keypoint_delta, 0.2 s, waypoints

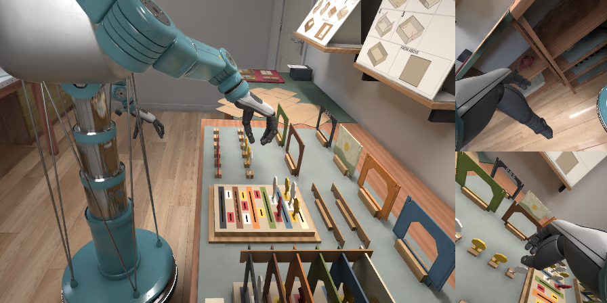R 102 354 713, 5 100 -2, 100 -5 -1, 15, tips 15 32 125, 21 62 126, 4 62 125. L -327 599 1178, -1 100 0, -98 -1 -21, 96, tips 15 12 123, 21 -106 124, 4 -106 125. Base. Camera 1317, 3 49 87, 100 -5 0

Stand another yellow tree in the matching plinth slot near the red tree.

R488502549499501503507499505t500500500i500501500m500501500 L500500500 B500500500
